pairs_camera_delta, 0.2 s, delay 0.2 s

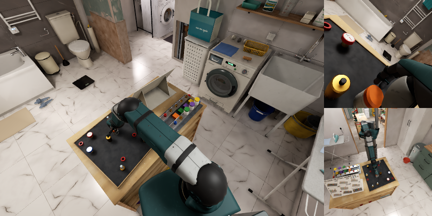R -351 156 1068, 0 62 79, -71 -55 43, 56, tips 15 11 124, 23 82 125, 6 82 125. Base. Head -18 52. Camera 1001, 0 -62 -79

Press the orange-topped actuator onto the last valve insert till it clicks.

position x=+0 y=+2 z=+3 rotation rx=+0.1 ry=-0.1 rz=+0.0 grip=-7 thumb thumb_x=+0 thumb_y=+6 thumb_z=+0 index index_x=+0 index_y=-5 index_z=+0 middle middle_x=+1 middle_y=-5 middle_z=+0 | base forward=+0 left=+0 turn_left=+0.0
